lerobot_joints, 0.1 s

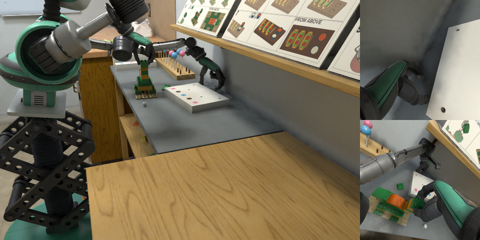R joints 132 17 -98 118 -101 89 -70, 421 48 980, 2 1 -100, 99 -17 2, 25, tips 14 25 124, 23 64 126, 7 65 125, -10 43 56, -22 41 51. L joints 83 2 -47 38 54 -62 -14, 729 10 845, -1 -1 -100, -79 61 0, 69, tips 15 -5 124, 24 -89 125, 6 -89 125, -10 -40 66, -21 -39 60. Torso joints 177. Base. Camera 161 -1233 1267, 29 87 -40, 95 -32 -1
{"right_j1.pos": 131.9, "right_j2.pos": 16.6, "right_j3.pos": -98.2, "right_j4.pos": 117.9, "right_j5.pos": -100.6, "right_j6.pos": 89.4, "right_j7.pos": -69.6, "right_grip.pos": 26, "right_thumb_x.pos": 14.5, "right_thumb_y.pos": 24.7, "right_thumb_z.pos": 124.2, "right_index_x.pos": 23.2, "right_index_y.pos": 64.2, "right_index_z.pos": 125.6, "right_middle_x.pos": 7.0, "right_middle_y.pos": 65.1, "right_middle_z.pos": 124.9, "right_ring_x.pos": -10.0, "right_ring_y.pos": 43.1, "right_ring_z.pos": 55.7, "right_little_x.pos": -21.6, "right_little_y.pos": 41.3, "right_little_z.pos": 50.9, "left_j1.pos": 83.5, "left_j2.pos": 1.9, "left_j3.pos": -46.7, "left_j4.pos": 37.9, "left_j5.pos": 54.2, "left_j6.pos": -62.5, "left_j7.pos": -13.8, "left_grip.pos": 71, "left_thumb_x.pos": 15.0, "left_thumb_y.pos": -5.3, "left_thumb_z.pos": 124.4, "left_index_x.pos": 23.8, "left_index_y.pos": -88.5, "left_index_z.pos": 125.1, "left_middle_x.pos": 6.0, "left_middle_y.pos": -89.1, "left_middle_z.pos": 125.2, "left_ring_x.pos": -9.6, "left_ring_y.pos": -40.0, "left_ring_z.pos": 66.0, "left_little_x.pos": -21.5, "left_little_y.pos": -38.8, "left_little_z.pos": 59.7, "t1.pos": 176.7, "forward.pos": 0.0, "left.pos": 0.0, "turn_left.pos": 0.0}

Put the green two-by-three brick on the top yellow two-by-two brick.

{"right_j1.pos": 131.2, "right_j2.pos": 16.1, "right_j3.pos": -99.1, "right_j4.pos": 118.0, "right_j5.pos": -101.3, "right_j6.pos": 88.9, "right_j7.pos": -69.2, "right_grip.pos": 11, "right_thumb_x.pos": 19.0, "right_thumb_y.pos": 63.5, "right_thumb_z.pos": 108.1, "right_index_x.pos": 20.4, "right_index_y.pos": 42.8, "right_index_z.pos": 117.6, "right_middle_x.pos": 4.9, "right_middle_y.pos": 46.8, "right_middle_z.pos": 117.0, "right_ring_x.pos": -10.2, "right_ring_y.pos": 43.4, "right_ring_z.pos": 55.4, "right_little_x.pos": -21.2, "right_little_y.pos": 41.3, "right_little_z.pos": 50.9, "left_j1.pos": 83.3, "left_j2.pos": 1.8, "left_j3.pos": -46.7, "left_j4.pos": 37.6, "left_j5.pos": 54.2, "left_j6.pos": -62.0, "left_j7.pos": -14.0, "left_grip.pos": 71, "left_thumb_x.pos": 15.1, "left_thumb_y.pos": -5.1, "left_thumb_z.pos": 124.3, "left_index_x.pos": 23.7, "left_index_y.pos": -88.7, "left_index_z.pos": 125.1, "left_middle_x.pos": 6.0, "left_middle_y.pos": -89.2, "left_middle_z.pos": 125.2, "left_ring_x.pos": -9.7, "left_ring_y.pos": -40.0, "left_ring_z.pos": 66.1, "left_little_x.pos": -21.2, "left_little_y.pos": -38.8, "left_little_z.pos": 59.5, "t1.pos": 176.0, "forward.pos": 0.1, "left.pos": 0.0, "turn_left.pos": 0.0}
